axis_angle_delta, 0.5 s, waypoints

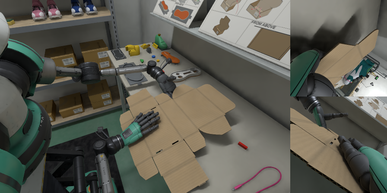R 457 56 788, 74 16 -65, 65 9 76, 30, tips 56 103 75, 27 143 97, 4 154 102, -17 145 97, -40 120 88. L 659 112 935, -1 -93 37, -36 35 86, 96, tips 15 12 123, 21 -106 124, 4 -106 125, -13 -107 122, -28 -104 102. Base. Camera 305 -367 1371, 27 72 -64, 92 -38 -4

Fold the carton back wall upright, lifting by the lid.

right position: -2.1 -0.3 2.1; rotation: -0.13 0.99 -0.04 17.4; gripper: 3.0; thumb: 0.0 0.0 0.0; index: 0.0 -0.1 0.1; middle: 0.0 0.0 0.0; ring: 0.0 0.0 0.0; little: -0.1 0.2 -0.3
left position: 0.0 0.1 0.6; rotation: 0.52 -0.06 0.85 0.2; thumb: 0.0 0.0 0.0; index: 0.0 0.0 0.0
base: 0.0 0.0 0.0
